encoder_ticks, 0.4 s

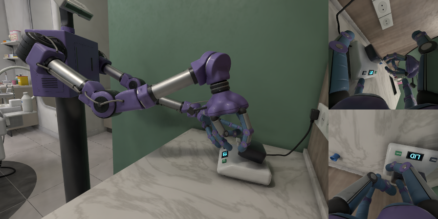R joints 54 11 62 40 -121 -2, 801 -423 1025, 29 -19 -94, 79 59 13, 13, tips 0 31 133, 23 0 179, 8 63 179, -22 0 179. L joints 58 -17 19 109 -56 110, 843 -205 1040, 45 -89 2, 35 20 92, 195, tips 0 110 179, 110 0 179, 0 -109 179, -110 0 179. Camera 592 -950 1254, -4 97 -22, 100 5 4
2659,2177,2759,2503,668,2021,13,0,31,133,23,0,179,8,63,179,-22,0,179,2703,1852,2259,3284,1412,3305,195,0,110,179,110,0,179,0,-109,179,-110,0,179

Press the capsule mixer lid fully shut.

2646,2175,2768,2527,628,2038,24,0,31,132,22,0,179,0,74,179,-23,0,178,2704,1852,2253,3287,1415,3293,195,0,110,179,110,0,179,4,-117,176,-110,0,179
